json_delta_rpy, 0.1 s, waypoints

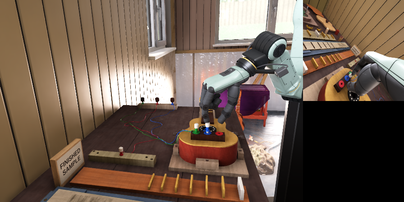R 531 -7 149, 14 -13 -98, 91 -37 17, 14, tips 20 33 148, 20 80 150, 8 52 89, -13 48 80. Base. Camera 1000 447 397, -47 -84 -28, -87 50 -5

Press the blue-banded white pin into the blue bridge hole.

{"arm": {"position": {"x": -3.4, "y": 1.6, "z": -9.4}, "rotation": {"roll": 0.1, "pitch": 0.3, "yaw": 0.1}, "grip": 0.11, "thumb": {"thumb_x": 0.0, "thumb_y": 0.1, "thumb_z": 0.0}, "index": {"index_x": -0.2, "index_y": -1.2, "index_z": -0.2}, "middle": {"middle_x": -0.1, "middle_y": 0.1, "middle_z": 0.2}, "ring": {"ring_x": 0.0, "ring_y": 0.0, "ring_z": 0.1}}, "base": {"forward": 0.2, "left": 0.0, "turn_left": 0.0}}
